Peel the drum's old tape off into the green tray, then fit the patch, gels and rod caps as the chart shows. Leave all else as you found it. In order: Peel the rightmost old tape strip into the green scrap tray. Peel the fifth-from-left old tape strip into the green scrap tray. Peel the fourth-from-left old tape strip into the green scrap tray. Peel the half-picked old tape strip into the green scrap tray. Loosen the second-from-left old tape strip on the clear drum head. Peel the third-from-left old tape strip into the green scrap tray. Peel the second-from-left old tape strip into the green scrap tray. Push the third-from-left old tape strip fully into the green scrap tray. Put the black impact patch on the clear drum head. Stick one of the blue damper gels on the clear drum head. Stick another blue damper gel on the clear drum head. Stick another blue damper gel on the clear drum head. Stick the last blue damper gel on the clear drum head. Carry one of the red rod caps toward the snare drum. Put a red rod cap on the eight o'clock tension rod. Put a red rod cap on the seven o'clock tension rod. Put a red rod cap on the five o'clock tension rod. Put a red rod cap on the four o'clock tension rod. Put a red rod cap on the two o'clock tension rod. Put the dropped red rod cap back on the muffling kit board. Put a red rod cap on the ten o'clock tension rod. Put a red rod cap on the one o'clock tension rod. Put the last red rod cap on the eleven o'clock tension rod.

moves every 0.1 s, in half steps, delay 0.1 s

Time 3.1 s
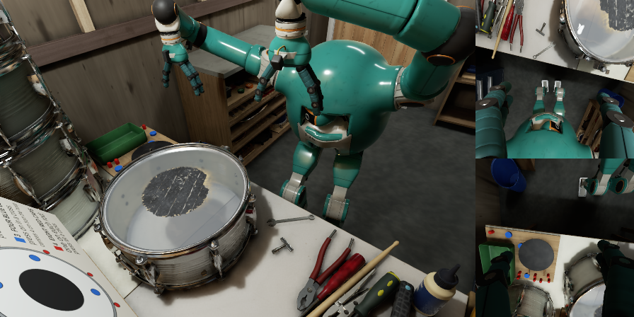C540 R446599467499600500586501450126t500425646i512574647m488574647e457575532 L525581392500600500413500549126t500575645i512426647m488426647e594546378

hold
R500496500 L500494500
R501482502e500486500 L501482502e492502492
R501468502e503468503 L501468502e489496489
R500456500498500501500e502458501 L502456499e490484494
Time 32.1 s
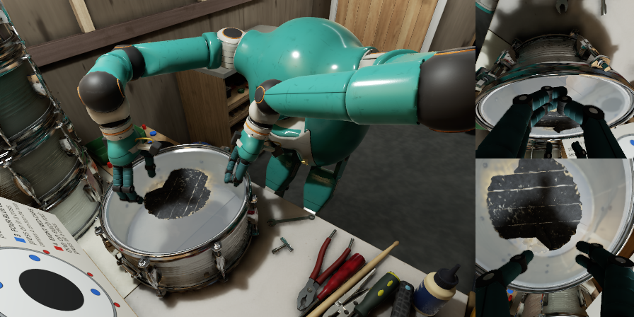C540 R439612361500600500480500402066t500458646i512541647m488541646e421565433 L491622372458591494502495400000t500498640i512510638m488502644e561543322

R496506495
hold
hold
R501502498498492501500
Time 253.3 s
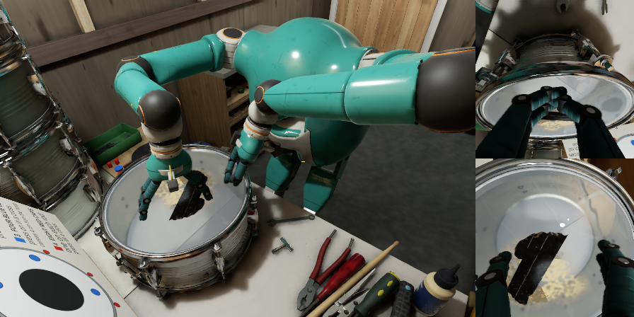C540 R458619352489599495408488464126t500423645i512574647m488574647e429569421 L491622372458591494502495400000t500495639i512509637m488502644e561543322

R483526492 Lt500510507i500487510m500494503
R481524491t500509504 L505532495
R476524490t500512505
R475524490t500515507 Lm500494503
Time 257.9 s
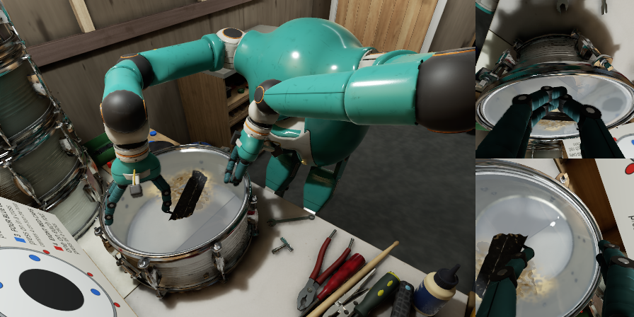C540 R443614346485599494408484464101t500456653i512574647m488574647e429567421 L491622372458591495501495400000t500496639i512509638m488503644e561543322

Rt500480496
R499504498t500479495
Rt500484495
hold
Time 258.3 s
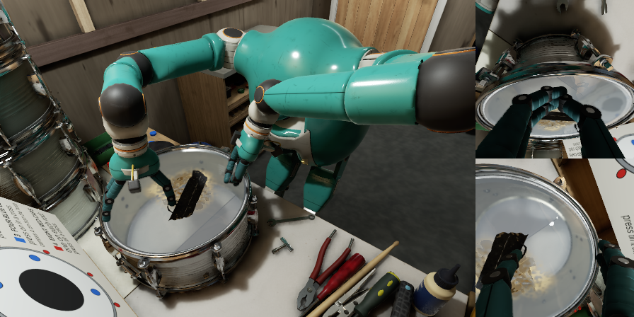C540 R443612346484599493408483464122t500435649i512574647m488574647e429566421 L491622372458591495501495400000t500496639i512509638m488503644e561543322

Rt500495498
hold
hold
hold
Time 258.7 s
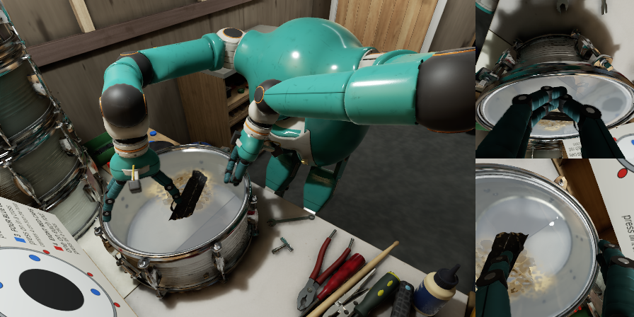C540 R443612346484599494408483464126t500425645i512574647m488574647e429566421 L491622372458591495501495400000t500496639i512509638m488503644e561543322

R499498496500496500500t500507500i500493500m500494500
R500494494500490500500t500512500i500488500m500488500
R502488493500486500500t500511500i500489500m500489500
R504484493500482500500t500503501i500499500m500499500
R506482492500480500500t500512503i500492502m500492502
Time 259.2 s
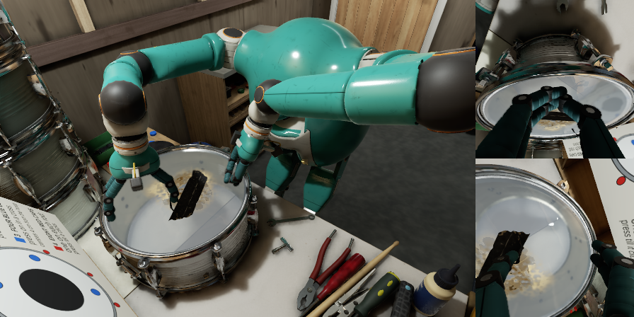C540 R444611346484598492411483459111t500435646i512563647m488563647e429565421 L491622372458591495501495400000t500496639i512509638m488503644e561543322

R504482491500482500500t500500499i500497499m500498499
R502486491500486500500t500500498i500498499m500498499
R502490493502488499500t500499499i500501499m500500499
R501496496t500516501i500489501m500488501
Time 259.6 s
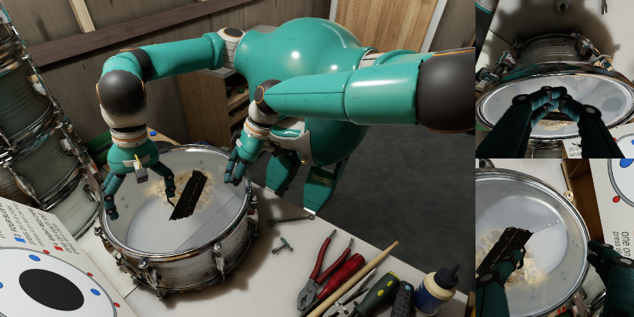C540 R445606344485598490417482447104t500439646i512559647m488560647e430563420 L491622372458591495501495400000t500496639i512509638m488503644e561543322

Rt500504500i500497500m500497500
Rt500496499i500502499m500503499
Rm500507499
hold
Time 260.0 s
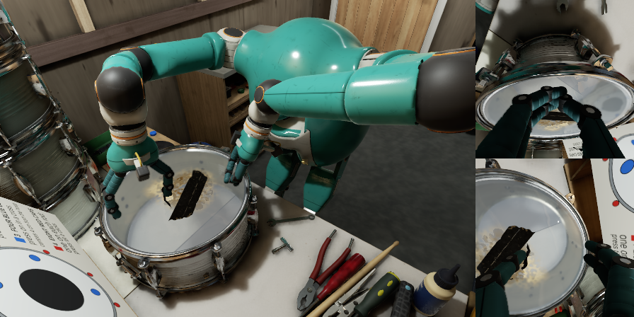C540 R445605344486598491419483445095t500444646i512556647m488556647e430562420 L491622372458591495501495400000t500496639i512509638m488503644e561543322

hold
hold
Ri500501500
hold
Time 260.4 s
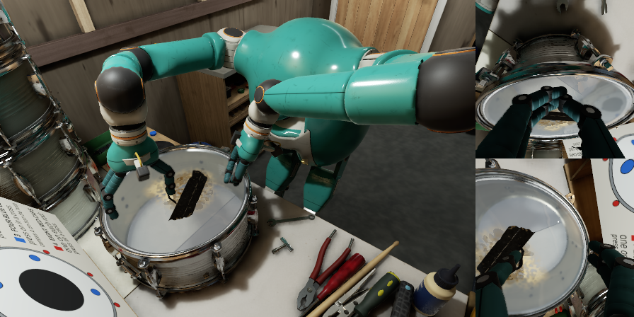C540 R445605344486598491418483445104t500438646i512560646m488560647e430563420 L491622372458591495501495400000t500496639i512509638m488503644e561543322

hold
hold
hold
hold
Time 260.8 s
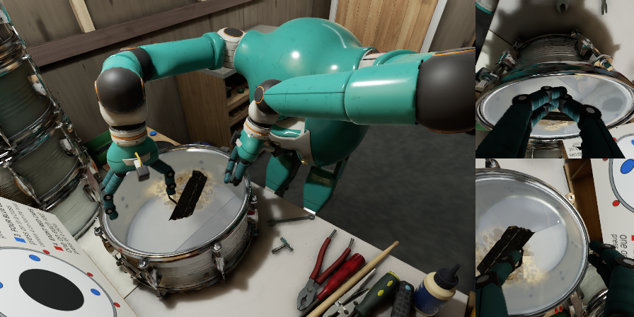C540 R445605344486599491418483445105t500438646i512560646m488560647e430563420 L491622372458591495501495400000t500496639i512509638m488503644e561543322

hold
hold
hold
hold
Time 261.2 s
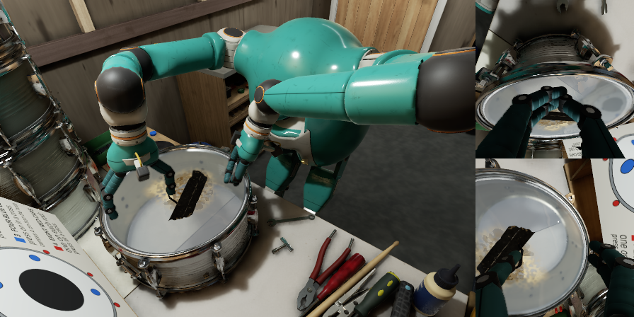C540 R445605344486599491418483445105t500438646i512560646m488560647e430563420 L491622372458591495501495400000t500496639i512509638m488503644e561543322

hold
hold
hold
hold
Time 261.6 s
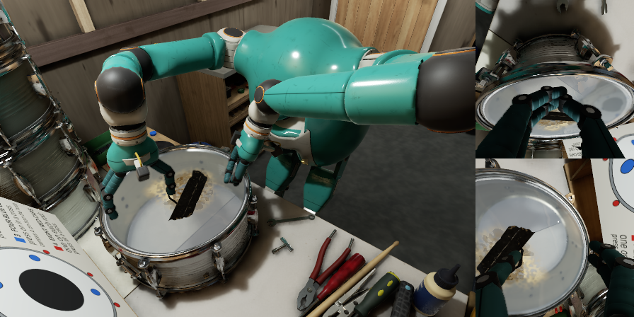C540 R445605344486599491418483445105t500438646i512560646m488560647e430563420 L491622372458591495501495400000t500496639i512509638m488503644e561543322

hold
R504486505t500503500i500497500m500498500
R509468516t500511500i500488500m500489500
R506452536499498498500t500512500i500487500m500488500e483470528
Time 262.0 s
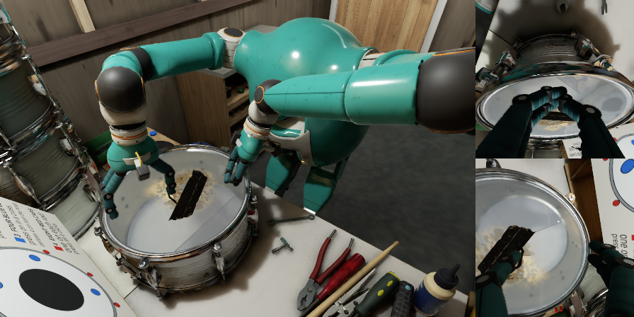C540 R446604345486599491418483445104t500439646i512560646m488560647e430562420 L491622372458591495501495400000t500496639i512509638m488503644e561543322

R499446556499496498500i500487500m500488500e472458547
R475462575501492498500t500505500i500487500m500488500e459464569
R453490586505490495500t500504500i500488500m500488500e451484586
R439506589507490494500t500505500i500488500m500488500
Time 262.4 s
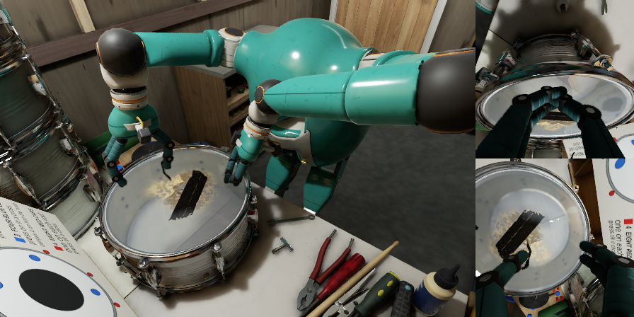C540 R445594357487599490420483442078t500450646i512544646m488545647e424555431 L491622372458591495501495400000t500496639i512509638m488503644e561543322

R438510590505488495500t500508500i500494500m500489500
R437510588505488495500t500509500i500495500m500495500
R437508588505488496500t500509500i500496500m500496500
R439508587507488496500t500503500i500499500m500499500
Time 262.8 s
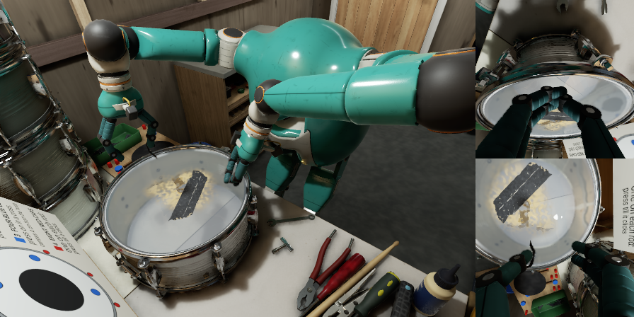C540 R432595378491599492425488435059t500458646i512534646m488533647e415556452 L491622372458591495501495400000t500496639i512509638m488503644e561543322

R439508587507490494500t500507499i500493499m500491499e487498595
R439510587505490495500t500503500i500498500m500498500e495494597
R437510588505488496500t500505500
R437508588505488496500t500508499i500495500m500495499
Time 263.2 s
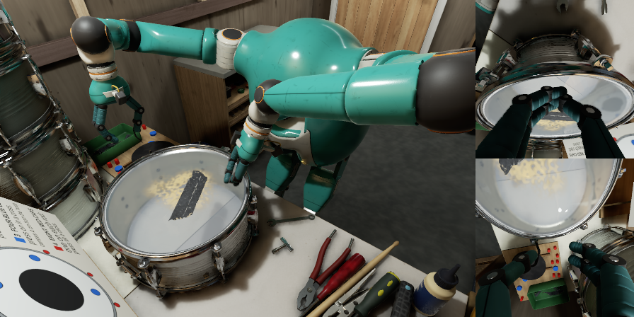C540 R417597400496600495431493428046t500465645i512529646m488528646e412556479 L491622372458591495501495400000t500496639i512509638m488503644e561543322

R438510585505490496500t500503500i500501500m500502500
R436514584505490496500
R435516582505490496500
R433524581506492498500
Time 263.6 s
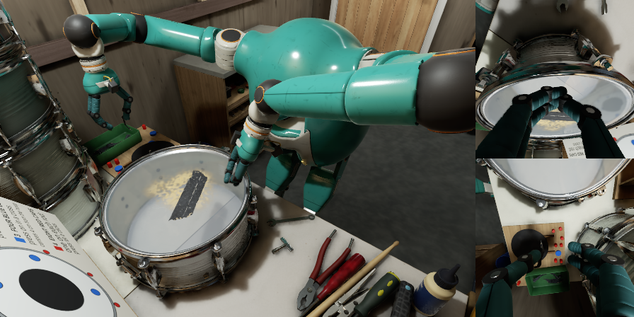C540 R406599418499600498437497423042t500470645i512529646m488529646e415555492 L491622372458591495501495400000t500496639i512509638m488503644e561543322

R432532577504494499500
R428538572
R428542570
R427548566
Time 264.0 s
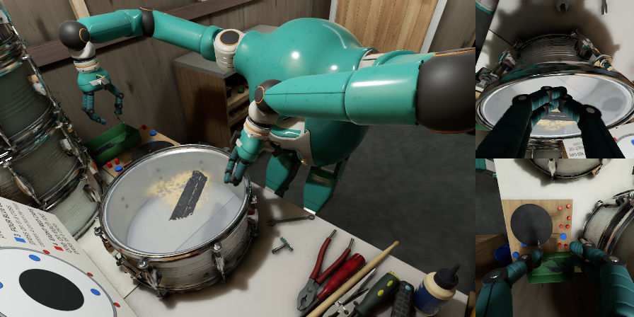C540 R391605435501600500440500420044t500469645i512530646m488530647e419554505 L491622372458591495501495400000t500496639i512509638m488503644e561543322

R428552563
R428552561
R428550561501500502500
R429550559
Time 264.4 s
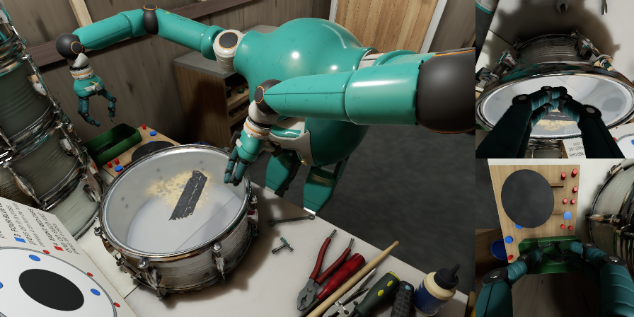C540 R376616451501600500440500420044t500469645i512530646m488530647e422554509 L491622372458591495501495400000t500496639i512509638m488503644e561543322

R436546555
R450536543
R464526528
R481514514
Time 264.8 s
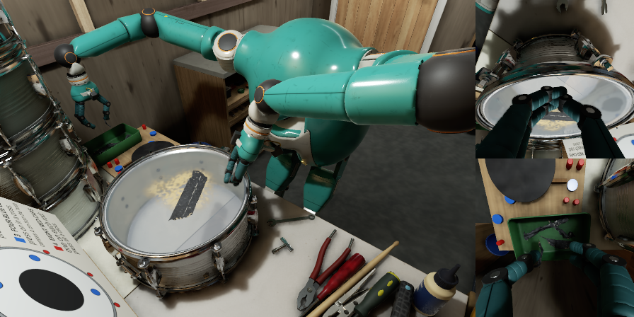C540 R362626464501600500440500420044t500469645i512530646m488530647e420558509 L491622372458591495501495400000t500496639i512509638m488503644e561543322

hold
hold
hold
hold
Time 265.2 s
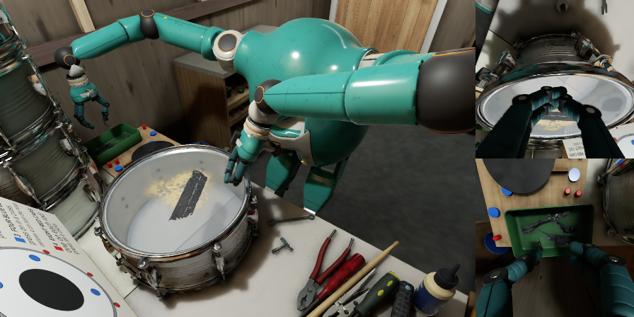C540 R360627465500600500440500420044t500469645i512530646m488530647e420558509 L491622372458591495501495400000t500496639i512509638m488503644e561543322

hold
R499500496
hold
hold
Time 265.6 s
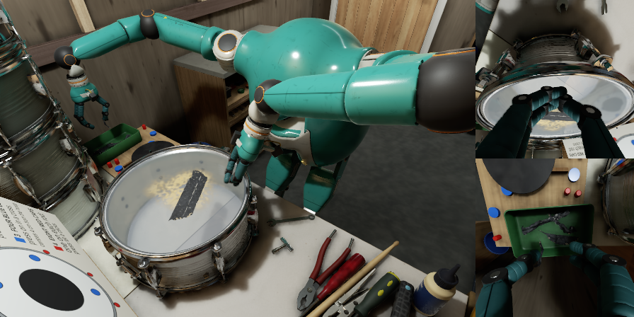C540 R360627465500600500440500420044t500469645i512530646m488530647e420558509 L491622372458591495501495400000t500496639i512509638m488503644e561543322

hold
hold
hold
hold
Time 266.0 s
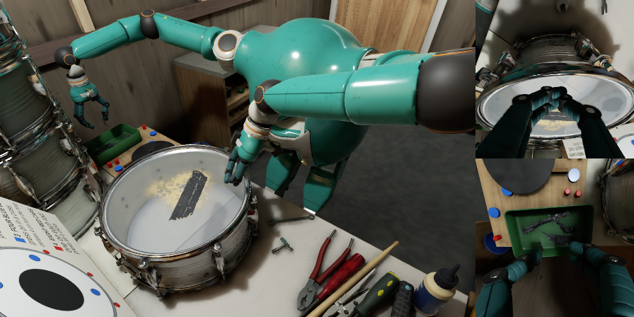C540 R360627465500600500440500420044t500469645i512530646m488530647e420558509 L491622372458591495501495400000t500496639i512509638m488503644e561543322

hold
R502516501500494500500
R507534509500490500500
R511550516500486500500
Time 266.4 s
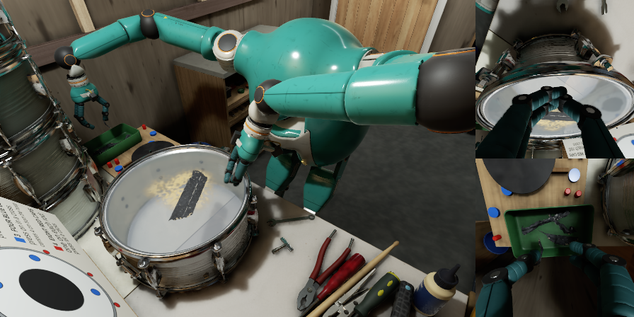C540 R361628465500600500442500419044t500469645i512530646m488530647e420558509 L491622372458591495501495400000t500496639i512509638m488503644e561543322

R511556518500484500500
R511556516502484499500
R509552512502486499500
R506546507500492500500
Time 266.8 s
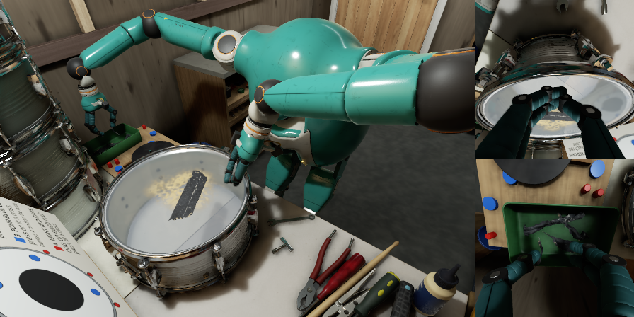C540 R364639469500600500451500413044t500469645i512530646m488530647e421558511 L491622372458591495501495400000t500496639i512509638m488503644e561543322

R501538502
R498532501
R494530502
R489526505
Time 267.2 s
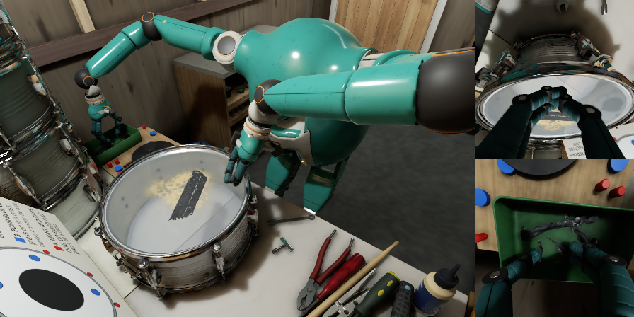C540 R365648471500600500454500411044t500469645i512530646m488530647e421560511 L491622372458591495501495400000t500496639i512509638m488503644e561543322

R487524506
R489520505504500499500
R492518502507500496500
R493516498511500495500e487514475
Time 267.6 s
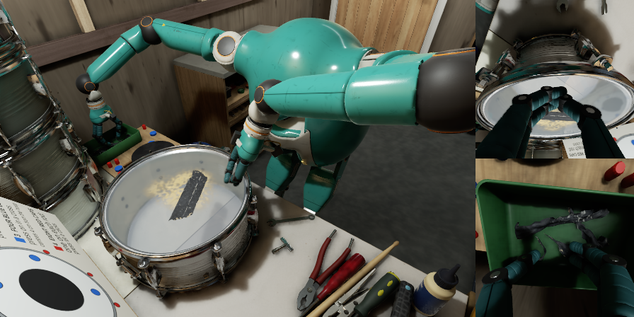C540 R362653472501600501454502411044t500469645i512530646m488530647e419564508 L491622372458591495501495400000t500496639i512509638m488503644e561543322

R495514497511500495500e487512477
R497506497508500498500
R500506500504500499500
hold
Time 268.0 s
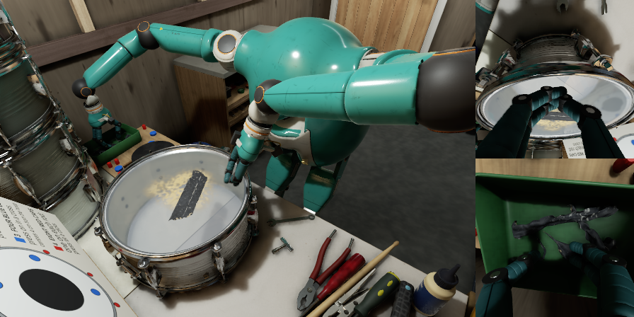C540 R362655472504600507454508411044t500469645i512530646m488530646e417566505 L491622372458591495501495400000t500496640i512509638m488503644e561543322

hold
R500508500494500502500i500500501
R500510500487500506500
R500510500487498506500
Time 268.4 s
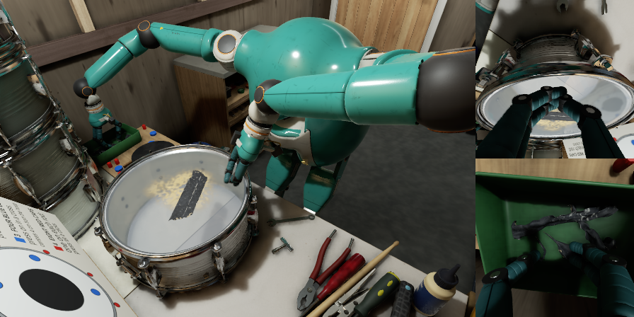C540 R362655472502600504454504411044t500469645i512530646m488530646e418565506 L491622372458591495501495400000t500496640i512509638m488503644e561543322

R500508500491500505500
hold
Rt500497500i500503500m500503500
R499508498505500496500t500496500
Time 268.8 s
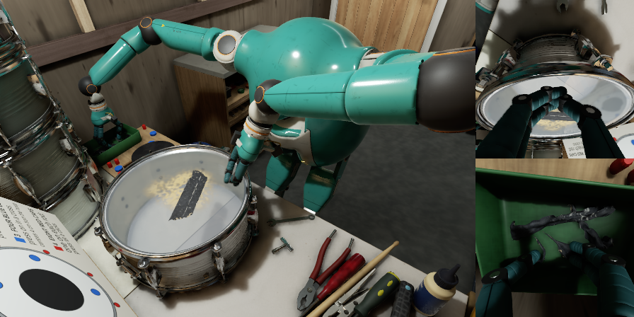C540 R362655473499600498454498411045t500469645i512531647m488530647e419563509 L491622372458591495501495400000t500496640i512509638m488503644e561543322

R502506499511502493500t500494500i500504499m500504500
R504504501514504492500i500504500
R504502501516504491500t500496500i500505500m500505500
R504502499516502491500i500505500m500504500
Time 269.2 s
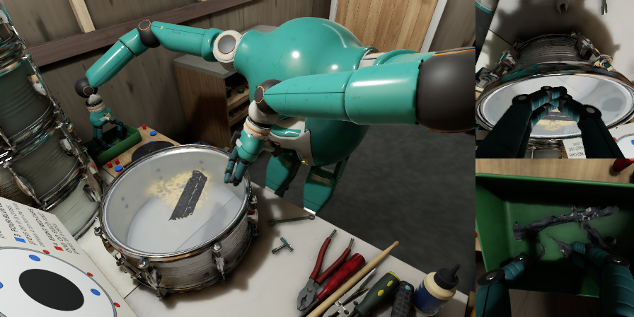C540 R362655473503600506453506412054t500464645i512535646m488535646e418565507 L491622372458591495501495400000t500496640i512509638m488503644e561543322

R504502499516502489500t500496500i500507500m500506500
R504502499516504489500i500506500m500505500
R504502499516504489500t500496501i500507501m500506501
R504502499516504489500t500497500i500507500m500506501
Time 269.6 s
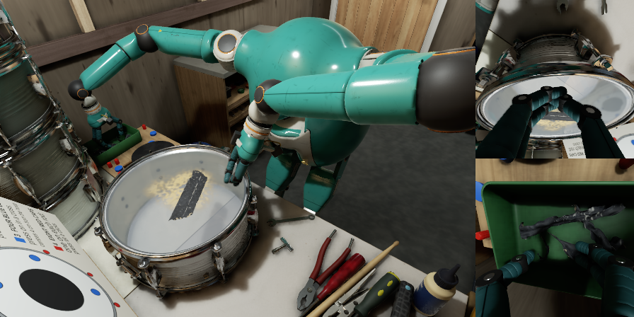C540 R363654474509598516451519415063t500460645i512540646m488541646e416568503 L491622372458591495501495400000t500496640i512509638m488503644e561543322

R504502499518502489500t500496500i500508500m500507501
R504502499518502489500t500496500i500508500m500506501
R506502498516504489500t500495500i500508500m500507501
R506504498516504489500i500507500m500507500
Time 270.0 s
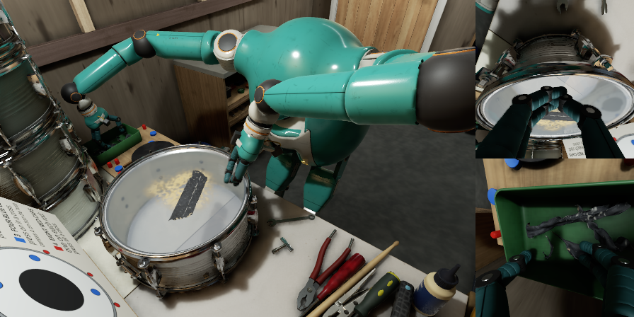C540 R364652474516595526450531419074t500455645i512546646m488546646e414571497 L491622372458591495501495400000t500496640i512509638m488503644e561543322

R506504498518502489500t500495500i500508500m500508500
R504504499517502487500i500507500
R503504497515502488500
R503508497512502491500
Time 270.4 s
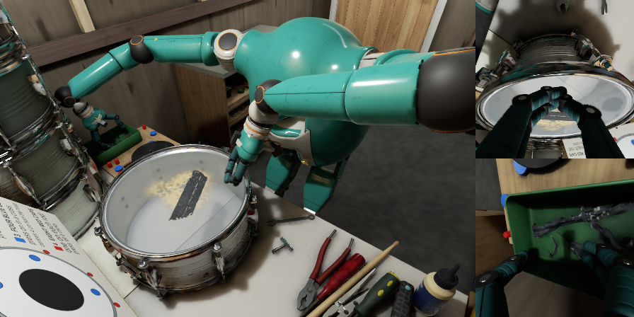C540 R364650474523590536450543424085t500450646i512552646m488552646e412574490 L491622372458591495501495400000t500496640i512509638m488503644e560543322

Ri500502501m500502501
Rm500501501
Ri500501501
R504510499i500501500m500500501
R504504499i500500501
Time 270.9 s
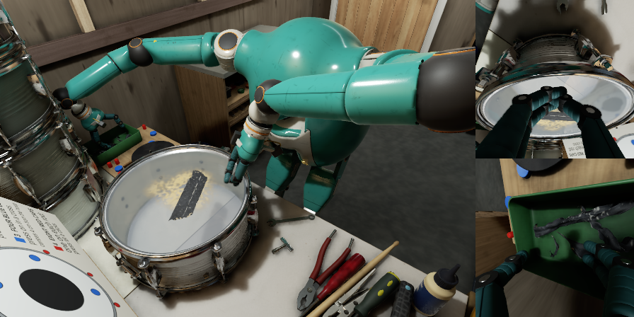C540 R364650474524590537450544425085t500450646i512552647m488552647e412575489 L491622372458591495501495400000t500496640i512509638m488503644e560543322

R502496499503498497500t500493500i500507500m500507500
R500486500t500485500i500517499m500517499
R499478498t500478500i500519499m500521499
R499476498t500481500i500516499m500517499
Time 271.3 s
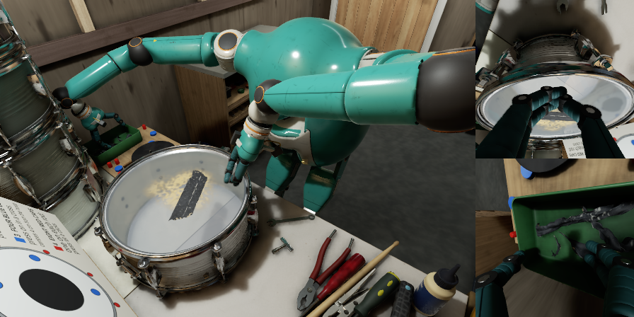C540 R365647474525589538451546425106t500440646i512563647m488562647e412573489 L491622372458591495501495400000t500496640i512509638m488503644e561543322

R499478498i500508500m500508500
R499488498t500495499
Rt500500499
Rm500499500
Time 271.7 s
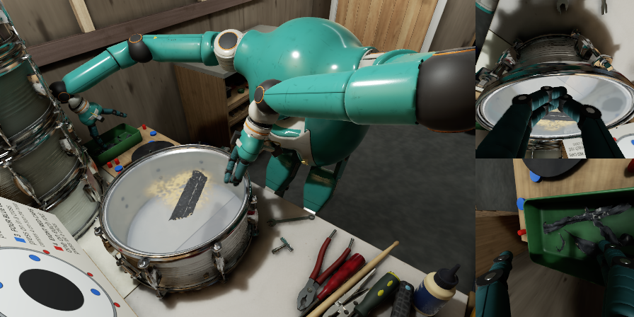C540 R365643474525589538451546426126t500424646i512575646m488575647e412572490 L491622372458591495501495400000t500496640i512509638m488503644e561543322

hold
R497498497
R499482496495500504500t500500501
R499464498486500508500
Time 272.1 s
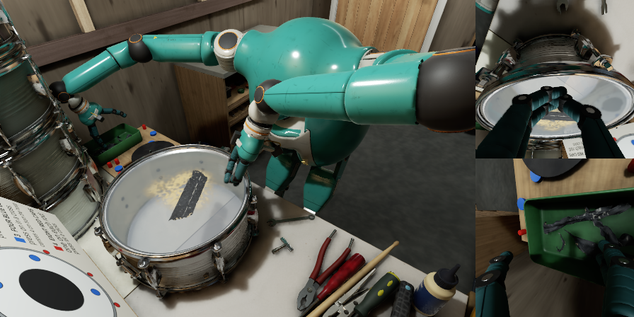C540 R365643474525589539452546426126t500425645i512574647m488574647e412572490 L491622372458591495501495400000t500496640i512509638m488503644e561543322

R504436499476500517500
R514414490468500521500
R535404468468504521500
R554410446472508518500
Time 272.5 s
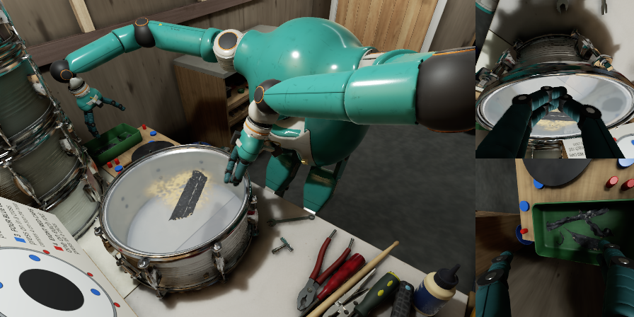C540 R367627473512597520446523419126t500425646i512574647m488574647e420557508 L491622372458591495501495400000t500496640i512509638m488503644e561543322

R568422431473510516500
R576438421477510515500
R579456412482518511500
R582472407489526507500
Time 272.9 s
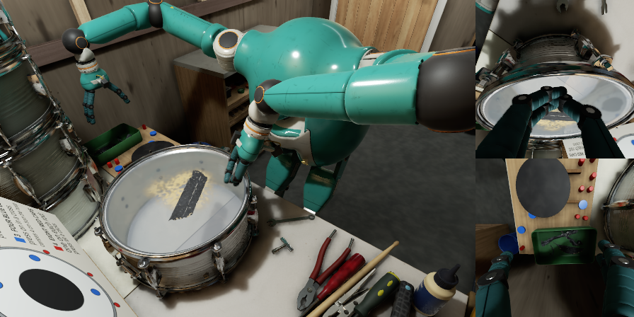C540 R383611457500600501439501421126t500425646i512574647m488574647e428549516 L491622372458591495501495400000t500496640i512509638m488503644e561543322

R583486402493530504500
R583496401493528504500
R583498401493528504500
R583498401495528505500e462520436
